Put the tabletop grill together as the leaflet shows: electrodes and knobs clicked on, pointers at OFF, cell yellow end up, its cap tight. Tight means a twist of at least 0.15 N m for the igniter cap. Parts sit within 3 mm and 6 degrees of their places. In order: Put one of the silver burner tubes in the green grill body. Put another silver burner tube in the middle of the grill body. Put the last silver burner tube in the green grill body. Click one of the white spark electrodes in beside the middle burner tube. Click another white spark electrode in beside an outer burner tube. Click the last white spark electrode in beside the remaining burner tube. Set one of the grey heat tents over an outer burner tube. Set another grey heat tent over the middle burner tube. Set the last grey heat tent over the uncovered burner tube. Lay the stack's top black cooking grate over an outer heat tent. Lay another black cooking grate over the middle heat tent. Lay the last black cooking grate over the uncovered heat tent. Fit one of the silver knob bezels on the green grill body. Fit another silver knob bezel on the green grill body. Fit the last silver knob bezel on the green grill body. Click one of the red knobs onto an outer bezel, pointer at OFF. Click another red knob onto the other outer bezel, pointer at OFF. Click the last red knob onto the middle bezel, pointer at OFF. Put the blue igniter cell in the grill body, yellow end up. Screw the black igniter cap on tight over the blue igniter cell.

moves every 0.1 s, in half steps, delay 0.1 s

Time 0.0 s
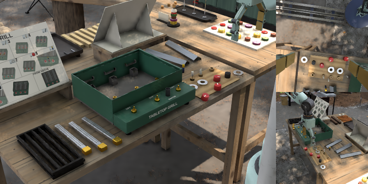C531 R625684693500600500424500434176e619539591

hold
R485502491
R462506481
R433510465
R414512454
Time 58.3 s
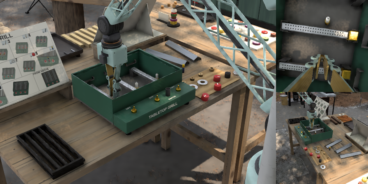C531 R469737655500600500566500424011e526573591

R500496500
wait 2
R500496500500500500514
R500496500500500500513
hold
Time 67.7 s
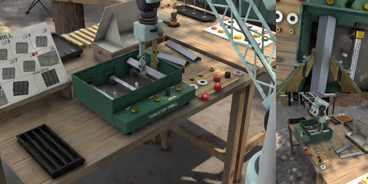C531 R509727697500600500424500435055e553575611

hold
hold
R500502500500500500514
R500502500500500500513
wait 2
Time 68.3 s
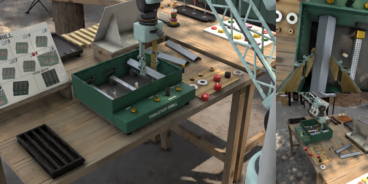C531 R509728697500600500424500435067e553575612

hold
hold
R500490500
R500472500
R500450502
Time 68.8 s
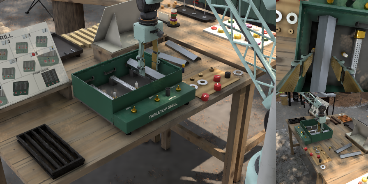C531 R509727697500600500424500435068e553575611

R501432506
R506430517500498500500
R514438530500498502500
R521454550501498504508
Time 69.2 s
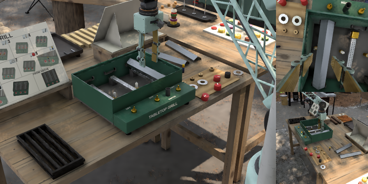C531 R510712700499600501425500434068e557568608

R529470567503496505500
R536486584506494507500
R542498593506494509500
R541508599508494508500
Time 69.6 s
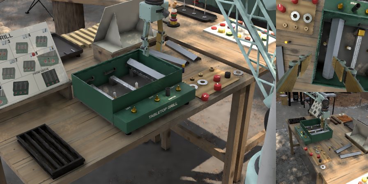C531 R516706714495600503427499432076e563573615

R542516601510494508500
R541520599511494510500
R543524598511496510500
R543530596513496509500
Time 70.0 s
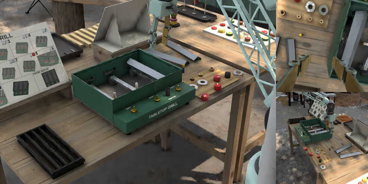C531 R524708733490599506430498429076e569582623

R541532595513494509500
R541534597513494509500
R541540597513496509500
R538546592513496509500
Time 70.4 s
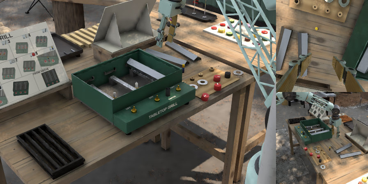C531 R534715755483598511433498425076e578602637

R537552590515494509500
R533558580515496509500
R527564565510498508500
R518560545510498506500
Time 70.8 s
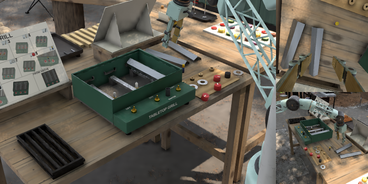C531 R542726773478596516436498423076e584622647

R507554527
R503534512
hold
hold
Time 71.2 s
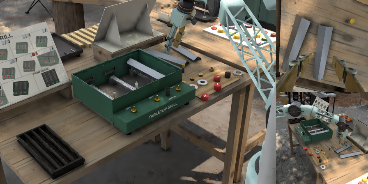C531 R544735778476595519437499422076e585628648

hold
hold
hold
R498522500
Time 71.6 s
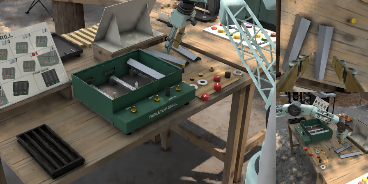C531 R544735778476595520437500423076e585627648

R499544502
R499560502
R500556500500500500500
R500544500
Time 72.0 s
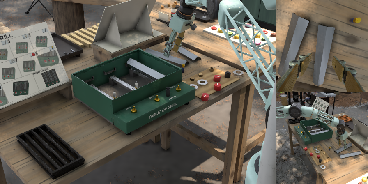C531 R544744778476595519437500422077e585634650

R500536500
R500516500
hold
hold
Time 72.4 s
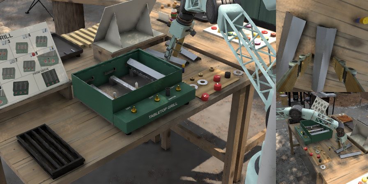C531 R544750778476595519437500422076e585636650

R500498500500500500460
R500500500500500500460
R500500500500500500460
R500500500500500500460
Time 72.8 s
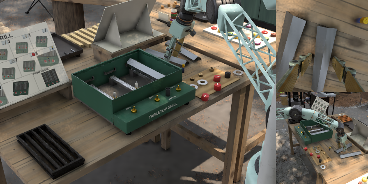C531 R544750778476595519437500422070e585636650

R500500500500500500460
R500500500500500500490
R500500500500500500490
R500500500500500500490
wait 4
R500478500
R498454499
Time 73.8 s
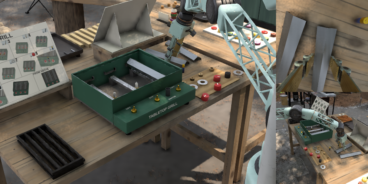C531 R544750778476595519437500422055e585635650

R496422491
R491408482500502500500
R485404467
R478410454498502499500
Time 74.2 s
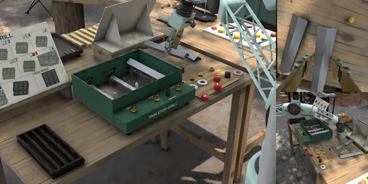C531 R542732774476595521436501423055e584618645

R470424438498504499500
R465430426498504499500
R460438415498504499500
R457448412496504499500
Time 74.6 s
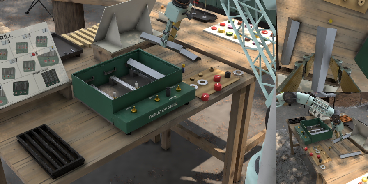C531 R535717759477595523433501426055e580593633

R454460408
R454464407494502500500
R453472403494504500500
R453476403496504499500
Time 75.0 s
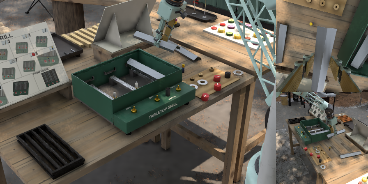C531 R525709739477595523431501428055e575574620

R453482403496502499500
R453486403495502497500
R450488401496504499500
R452490401496504499500
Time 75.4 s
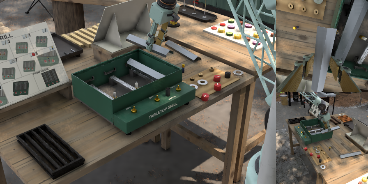C531 R514706718478595524428501430055e569561607

R452490401496502499500
R450492401496502499500
R450494401496504499500
R452496401496504501500
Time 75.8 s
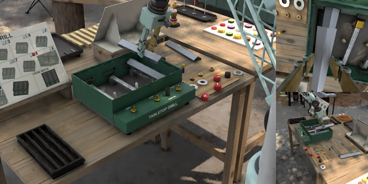C531 R505705699479595524427501432055e565553597

R452500401496504501500
R453504403
R455512410496502499500
R461518419
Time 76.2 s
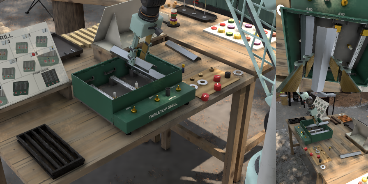C531 R494706676480595525424501435055e557545583

R473524443
R485526467
R495518489
hold
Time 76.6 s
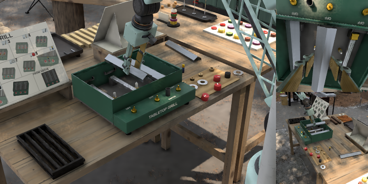C531 R490711668481595523424501435055e553546580

R500498500
hold
hold
hold
R500520500502500501500
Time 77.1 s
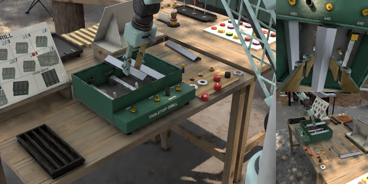C531 R490711668480595523424500435055e553546581

R500540500
R500554502
R500548500
R500538500
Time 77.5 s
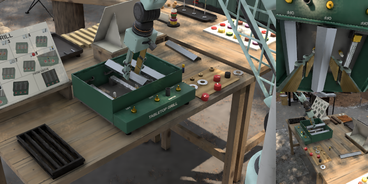C531 R490718668480595523424500435055e551549584

R500530500
R502520500
R500518500
R500512500
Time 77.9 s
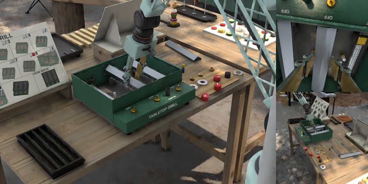C531 R490726668480595524424500435055e549554588

hold
hold
R500502500500500500515
R500502498500500500512
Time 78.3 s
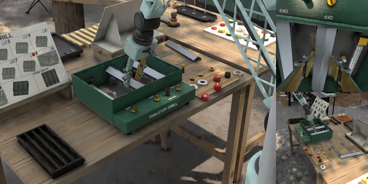C531 R490727668480595524424500435055e549554588

hold
hold
hold
hold
R500486500
